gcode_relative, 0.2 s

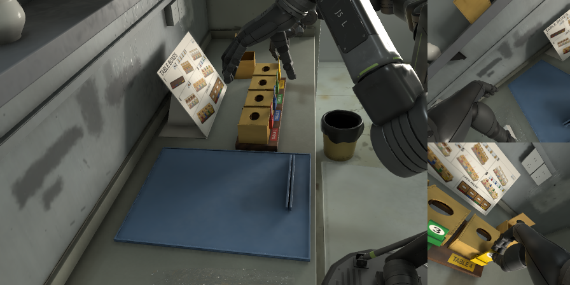R 482 -614 140, 8 -13 -99, 99 -10 9, 0, tips 15 38 124, 24 51 125, 6 53 126, -10 43 56, -22 41 51. L 432 290 473, 0 0 -100, -100 0 0, 96, tips 15 12 123, 21 -106 124, 4 -106 125, -13 -107 122, -28 -104 102. Base. Camera 332 990 793, 24 -80 -56, -97 -23 -9

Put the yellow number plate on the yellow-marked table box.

T1 G91 G1 X0.0 Y-3.4 Z-10.0 A1.3 B-0.1 C0.0 S0.0
